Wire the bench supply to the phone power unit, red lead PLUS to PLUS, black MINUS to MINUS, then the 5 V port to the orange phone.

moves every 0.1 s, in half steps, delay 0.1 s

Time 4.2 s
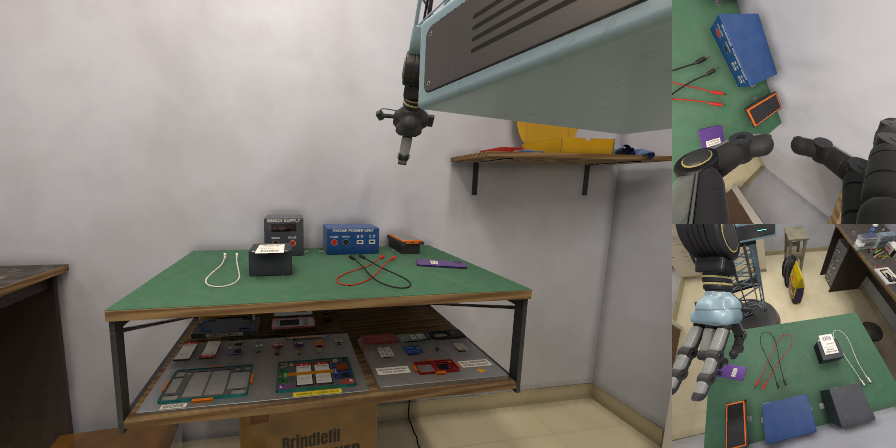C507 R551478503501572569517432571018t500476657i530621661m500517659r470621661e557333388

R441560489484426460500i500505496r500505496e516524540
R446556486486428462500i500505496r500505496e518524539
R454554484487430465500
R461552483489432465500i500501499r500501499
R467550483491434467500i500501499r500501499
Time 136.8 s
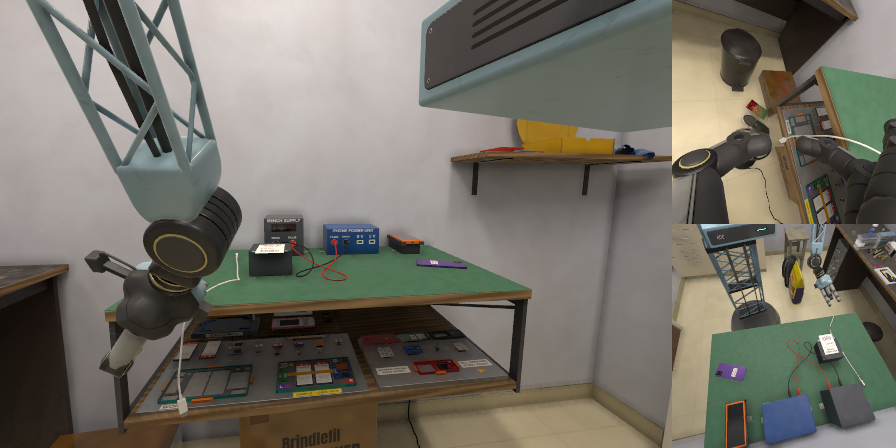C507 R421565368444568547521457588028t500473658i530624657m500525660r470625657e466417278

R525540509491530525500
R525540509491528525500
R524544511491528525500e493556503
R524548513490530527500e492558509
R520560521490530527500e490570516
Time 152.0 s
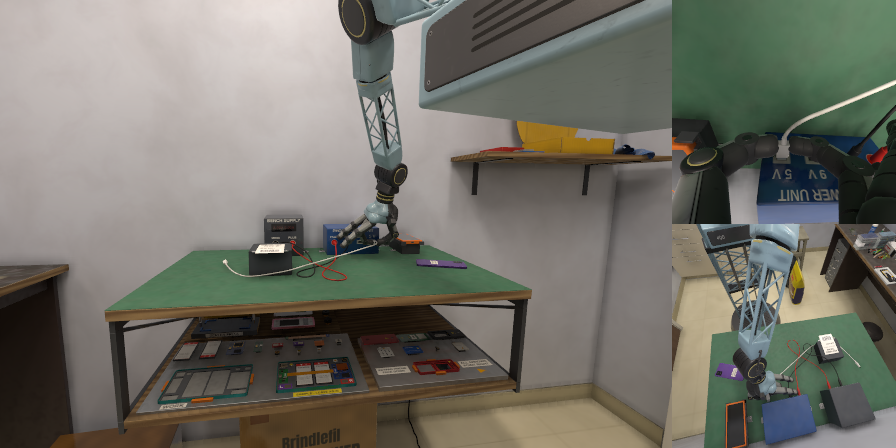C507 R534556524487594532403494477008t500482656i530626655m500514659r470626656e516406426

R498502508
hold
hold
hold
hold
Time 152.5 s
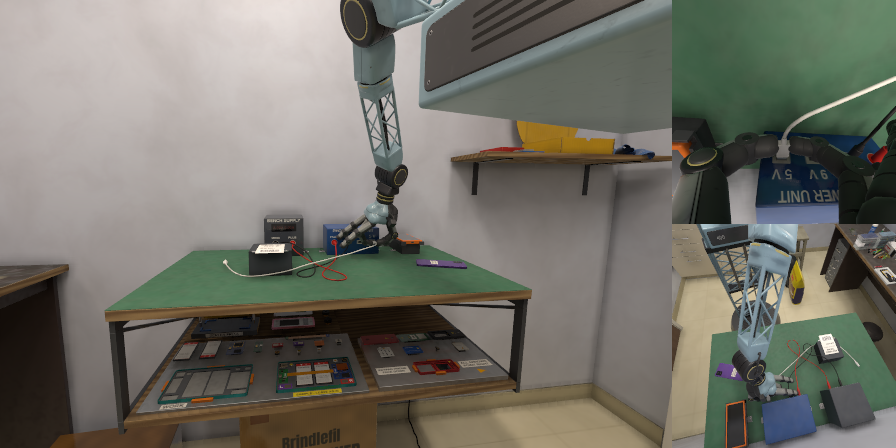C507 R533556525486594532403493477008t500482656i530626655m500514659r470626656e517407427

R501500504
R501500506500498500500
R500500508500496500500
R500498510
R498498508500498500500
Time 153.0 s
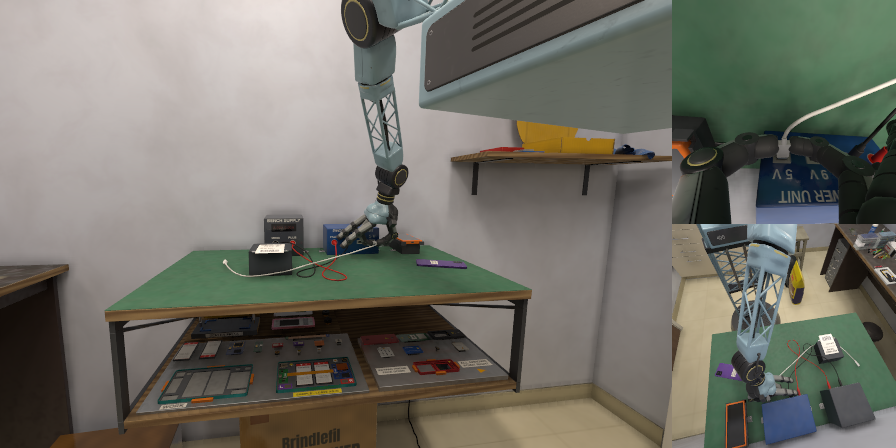C507 R533556525485594532403493475008t500482655i530626655m500514659r470626656e518408427

hold
hold
hold
R498498510500498500500
R497498512
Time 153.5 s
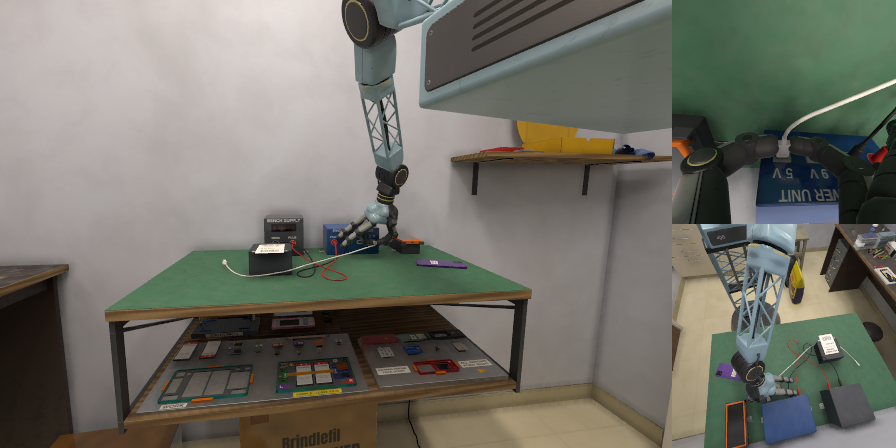C507 R533556525485594532404493475008t500482656i530626655m500514659r470626656e518408427

R499498516500496500500
R496498520500496500500
R498498520500496500500
R499500512
R500498510500500500500
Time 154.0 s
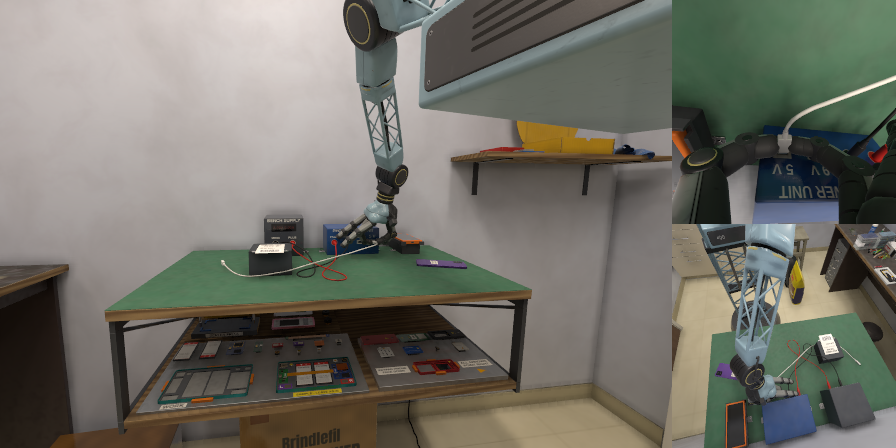C507 R533556528484594532405493471008t500482656i530626655m500514659r470627655e519409428

hold
Rr500499501
Rr500498501
Rr500498502
hold
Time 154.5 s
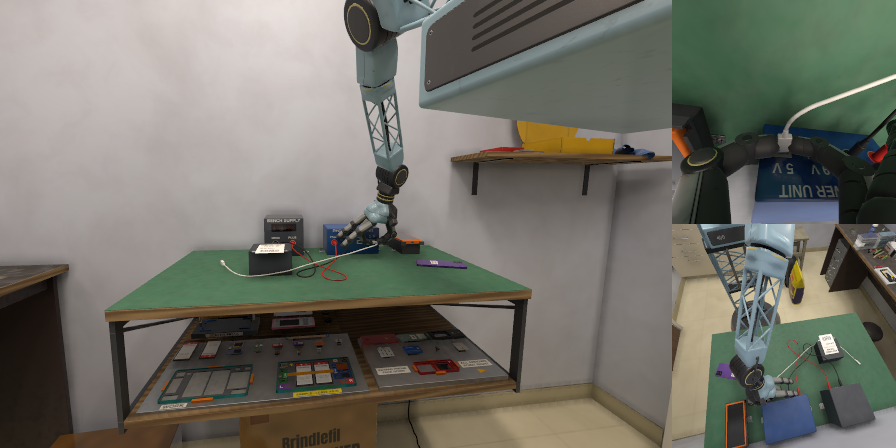C507 R533556528484593532405493470008t500483656i530626655m500514659r470626655e519409428

hold
hold
hold
hold
hold
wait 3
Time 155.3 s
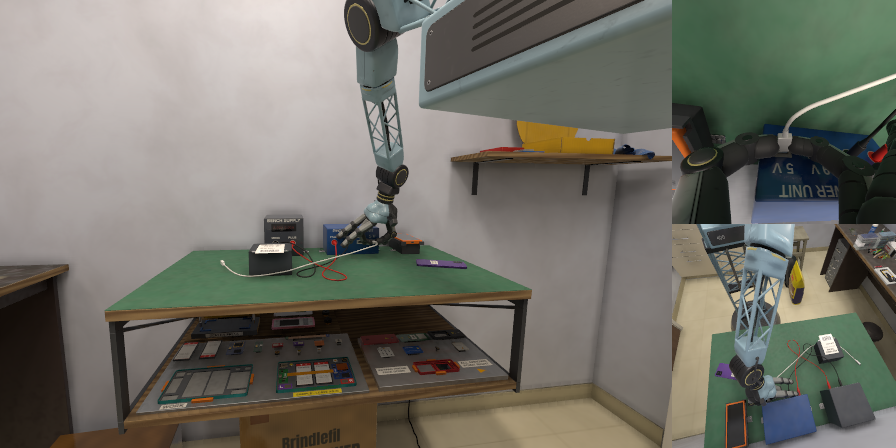C507 R533556528483593532405493470008t500483656i530626655m500514659r470626655e519409428

hold
hold
hold
hold
hold
hold
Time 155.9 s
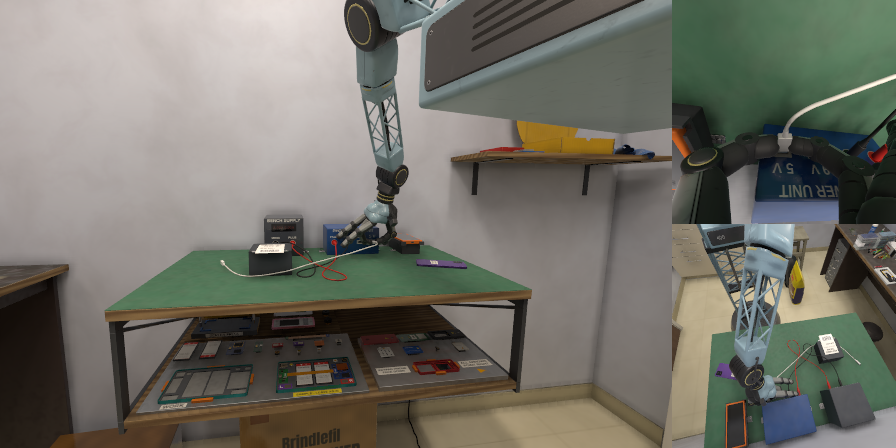C507 R533556528483593532405493470008t500483656i530626655m500514659r470626655e519409428

hold
hold
hold
hold
hold
hold
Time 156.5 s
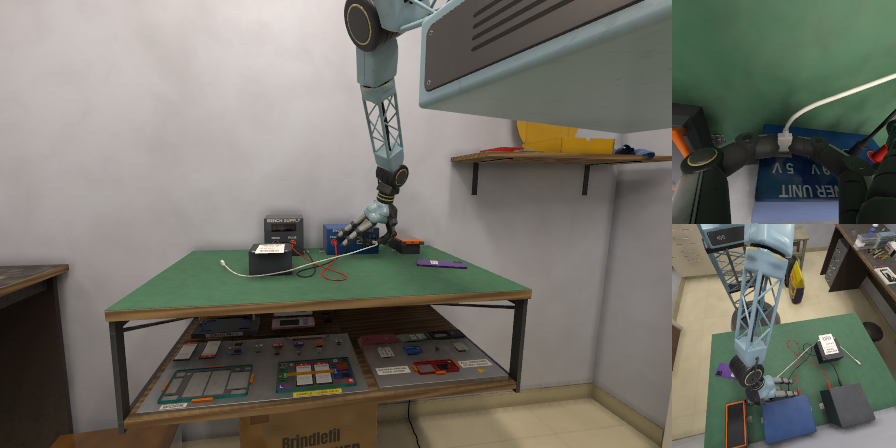C507 R533556528483593532405493470008t500483656i530626655m500514659r470626655e519409428

hold
hold
hold
hold
hold
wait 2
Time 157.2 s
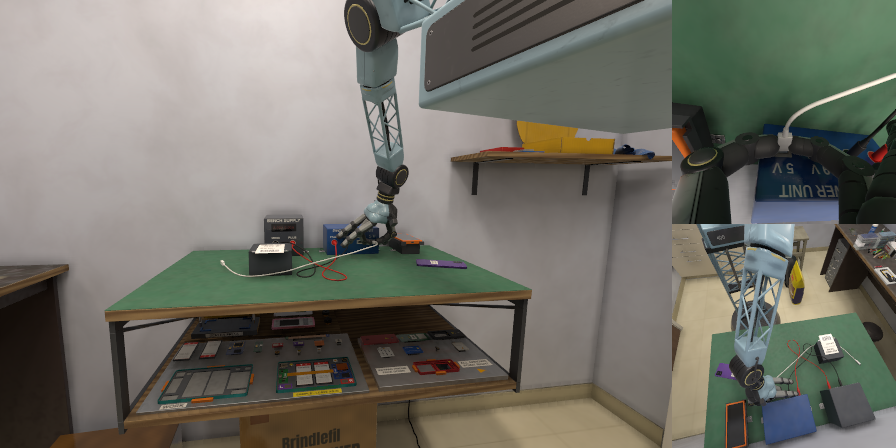C507 R533556528483593532405493470008t500483656i530626655m500514659r470626655e519409428

hold
R500500502
R500500500
hold
Rr500499500
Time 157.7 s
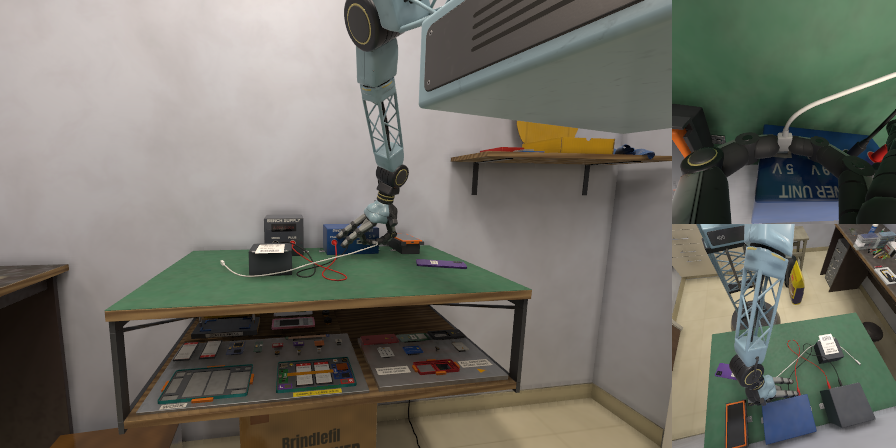C507 R533556528484593532405493470008t500483656i530626655m500515660r470626656e519409428

hold
R502498502r500500499
Rt500501501i500499502m500486493r500499502
Rt500500501i500497503m500496499r500497503
Ri500495505r500495505
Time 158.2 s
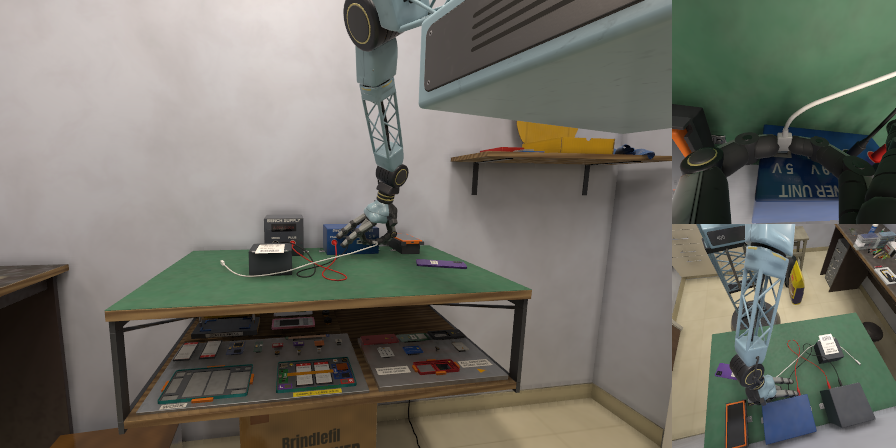C507 R533556528484593532405493471010t500481657i530625656m500514660r470626655e519409428

Ri500493506m500497499r500493506
Ri500493506m500496498r500493506
R502502500i500492506r500493506
R502502498i500493506r500493506
R503502497i500494505r500492506
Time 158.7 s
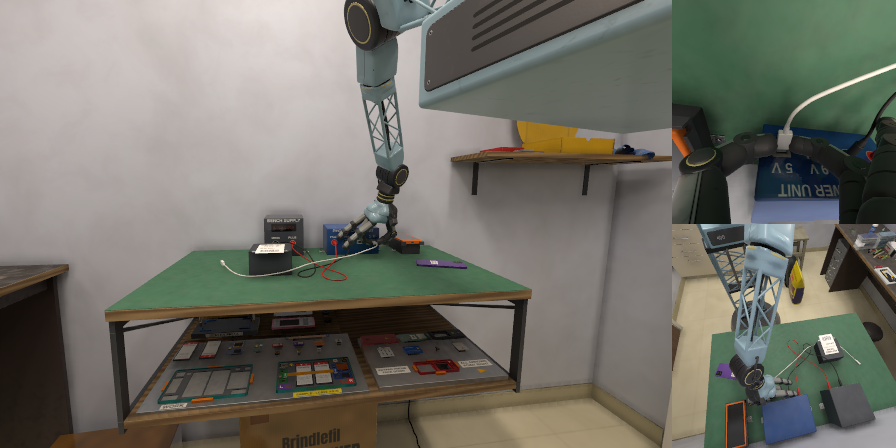C507 R533556528483593532405493470012t500480657i530617663m500515661r470623658e519409428

R503500497
Ri500500499r500492506
hold
Ri500500499
Ri500495503
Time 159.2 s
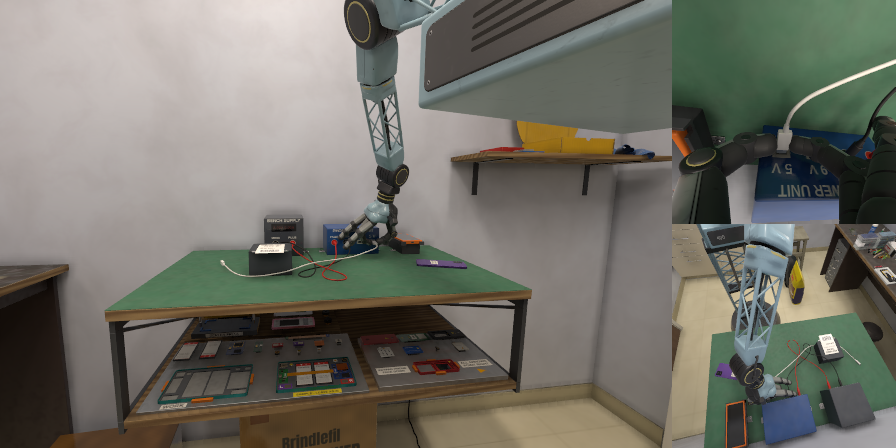C507 R533556527483593532405493470012t500480658i530616664m500515661r470618662e519408428

hold
Rr500494504
R502502500
hold
R503502497t500504499i500498502m500494497r500496503
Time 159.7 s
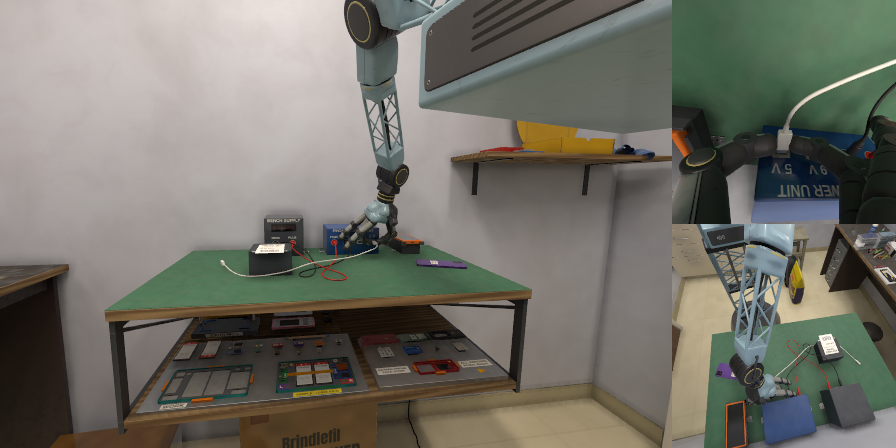C507 R533556527483593532405493470012t500480658i530613666m500515661r470617663e519408428

R505498485t500506498i500496503m500490495r500495504
R508494471500504500500t500508497i500493505m500487493r500493505
R510492455500510500500i500492505r500492505
R514490444498518500500i500492505r500492505
R516492436498526498500i500492505r500492505
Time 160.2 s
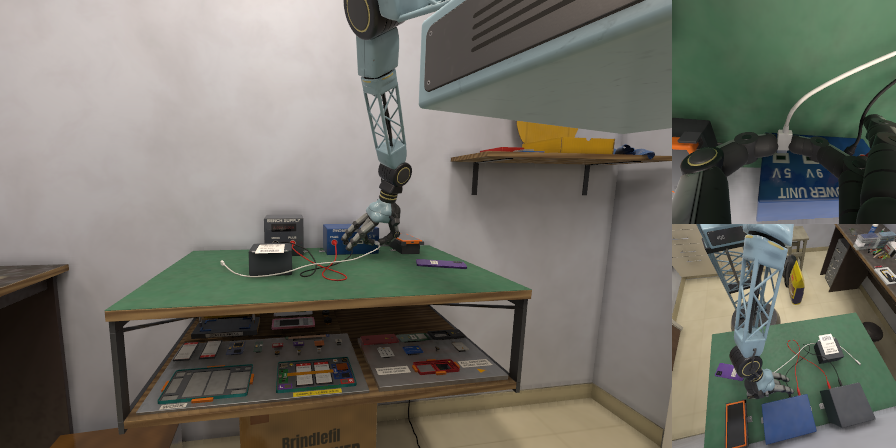C507 R535554518485593532403493477010t500481658i530606670m500515661r470608669e518402425

R516494434498534498500i500492505r500492504
R516498434498538500500i500493503r500492504
R517500438498540500500i500496502r500493504
R517506440498538500500
R518514445498538500500i500497501r500496502
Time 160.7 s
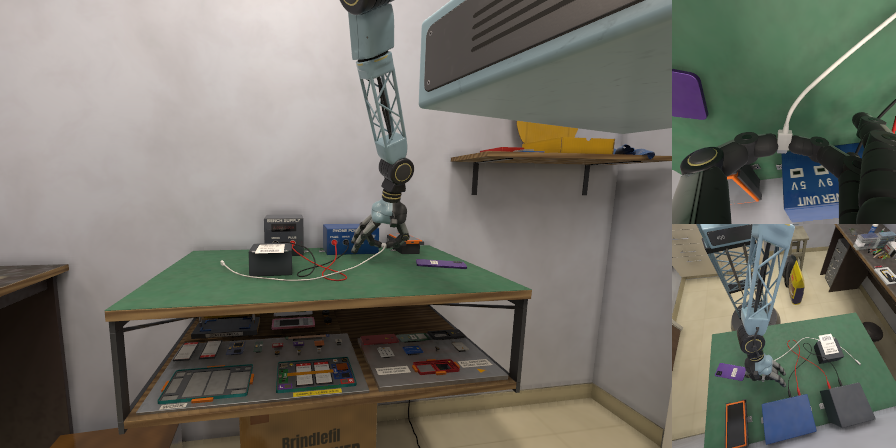C507 R539553504496594535400493507010t500481658i530598675m500515661r470598675e513395419

R519528449498538500500
R522538456500534500500
R519542467500526498500
R511538476500516498500
R506528489500508500500
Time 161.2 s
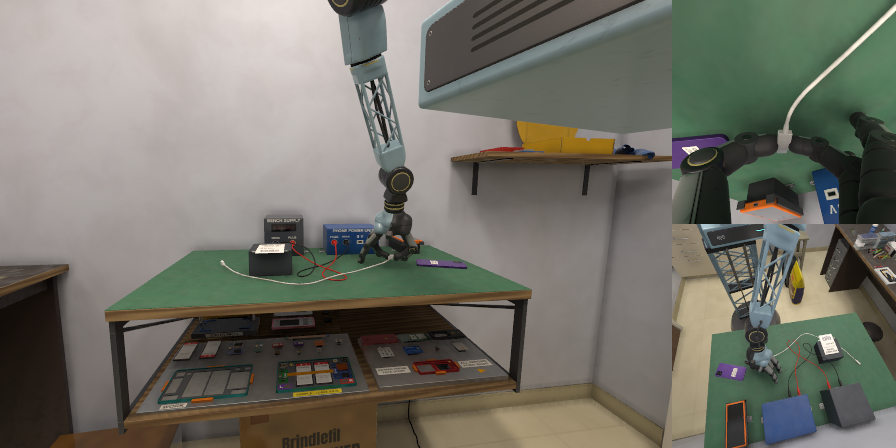C507 R544561492506594535407492536010t500481658i530597675m500515661r470594676e507398416

R501526494
R498522498
R497520497
hold
hold
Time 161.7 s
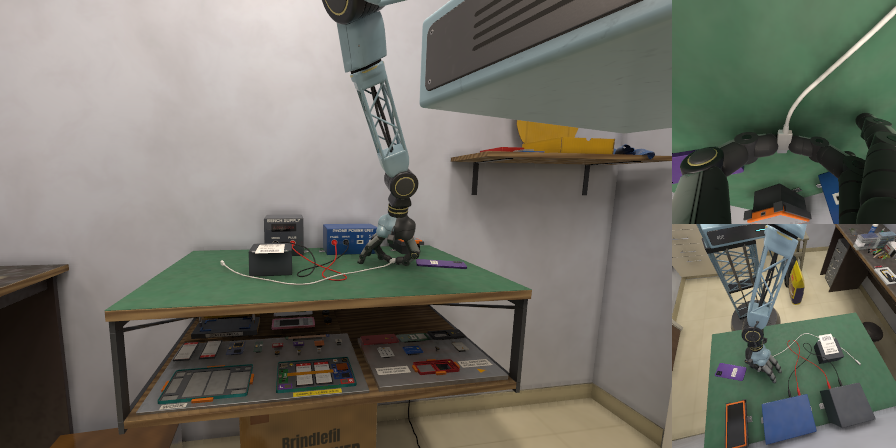C507 R545563492502593536408488537010t500481658i530601673m500515661r470594676e506401417

R497512497i500496502m500488494
R495510497t500503499i500498501m500494498e497500497
Rt500499500i500501500m500499500e497500497
R497510497i500501500m500501500
Ri500500501
Rt500499499i500499500m500501499
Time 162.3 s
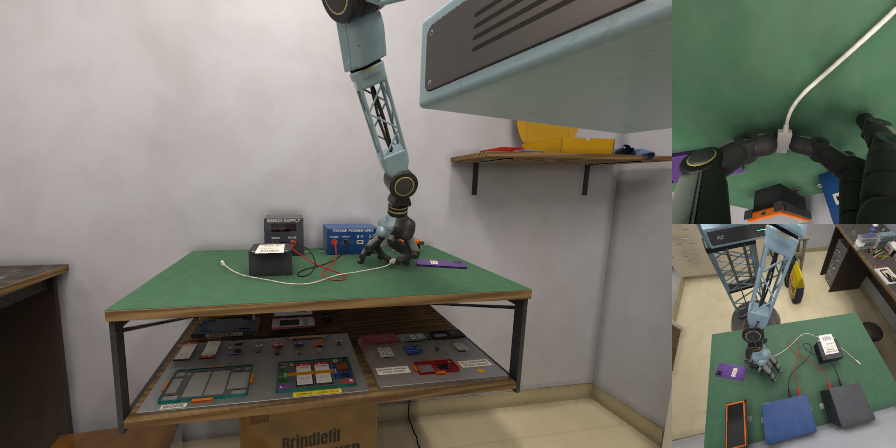C507 R545563492503594535408489538013t500480658i530601673m500516662r470594676e506401416

Rt500498499m500501499
Rt500494500i500503498m500506499r500506497
Rt500492500i500508496m500508499r500517491
Rt500495500i500514492m500506499r500520489
Rt500499500i500514491r500519488
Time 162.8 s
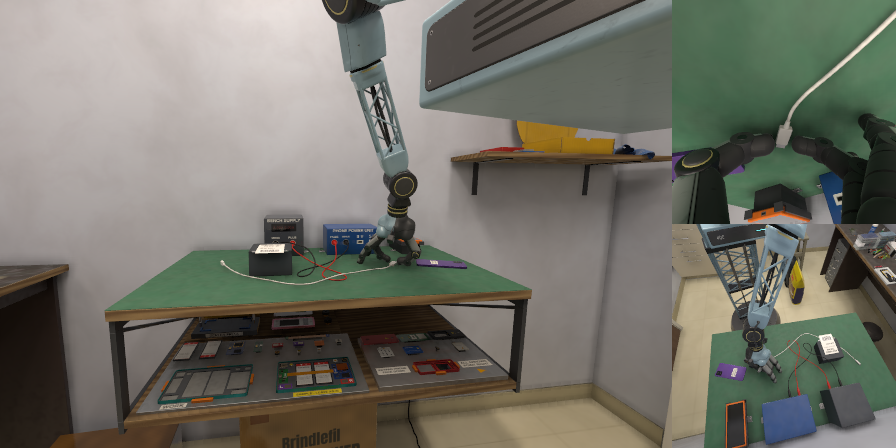C507 R545563491504594535408490538022t500475658i530605670m500521660r470600673e506401416

Ri500517487r500514490
Ri500517486r500510492
R496500499498502498500t500501501i500509492
R493496494498506500500i500501499m500499500r500503497
R492492490498512502500i500497503r500502498
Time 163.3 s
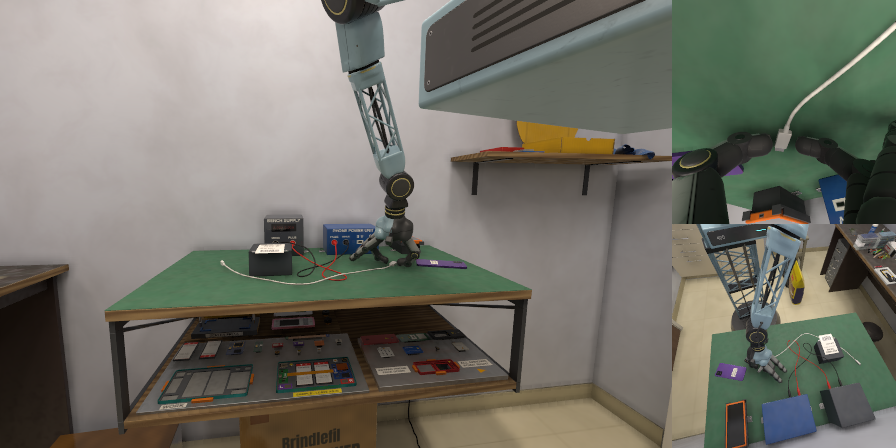C507 R544564491507594534408493538026t500474658i530627654m500524660r470623658e507400417

R488492481497520503500
R486496479497522503500
R490508481497518503500i500500499
R494514489498512502500
R497516493i500501499
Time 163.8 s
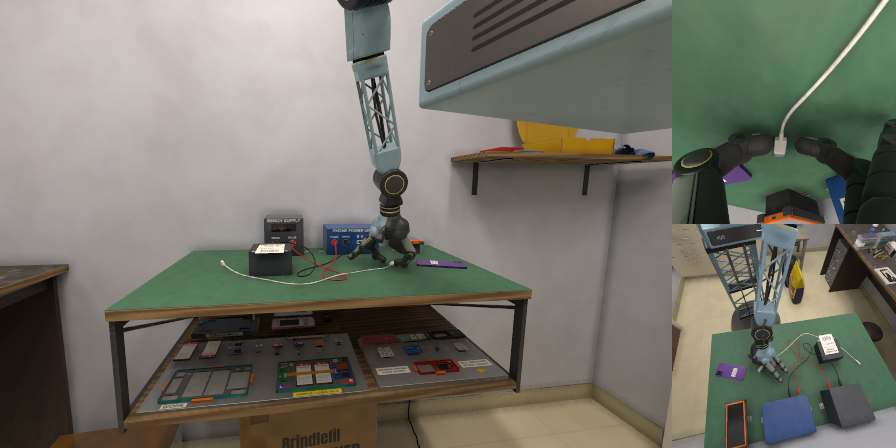C507 R541564487510595531415492552025t500475658i530623658m500523660r470624657e513394419

R498512498i500503497
Ri500503497
Rt500498502i500504496
Rt500497503
R496508499502500502500i500505496
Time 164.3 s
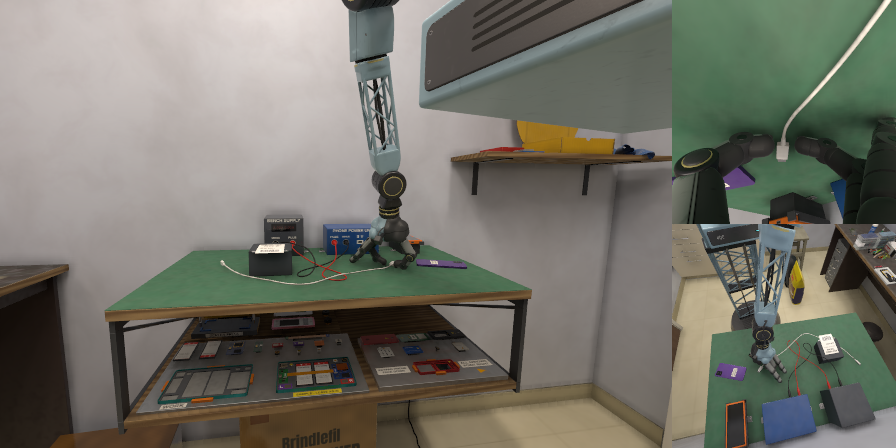C507 R542565486511595530416493553023t500476656i530621661m500523660r470624657e515394420

Rt500496503
Rt500496504
Rt500500502i500501499m500498500
Rt500503502m500496501
Rm500496501
